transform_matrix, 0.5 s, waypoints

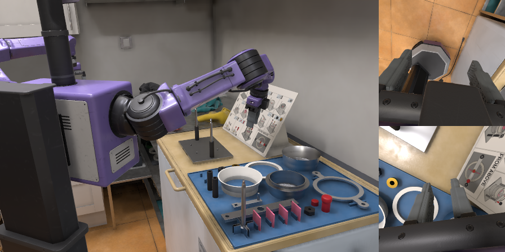R 611 -395 166, 15 20 -97, 97 -20 11, 30. L 470 380 292, 0 0 -100, 70 -71 0, 94. Base. Camera -587 -645 567, 87 38 -32, 39 -92 -5
right matrix: 0.172 0.974 0.146 0.611 0.960 -0.199 0.197 -0.395 0.221 0.107 -0.969 0.166; gripper: 0.030
left matrix: 0.710 0.705 0.000 0.470 0.705 -0.710 0.004 0.380 0.002 -0.003 -1.000 0.292; gripper: 0.094
base: 0.000 0.000 0.000

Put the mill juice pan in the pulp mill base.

right matrix: -0.125 0.977 0.171 0.534 0.992 0.121 0.034 -0.593 0.013 0.174 -0.985 0.094
left matrix: 0.710 0.704 0.000 0.470 0.704 -0.710 0.005 0.380 0.003 -0.003 -1.000 0.292
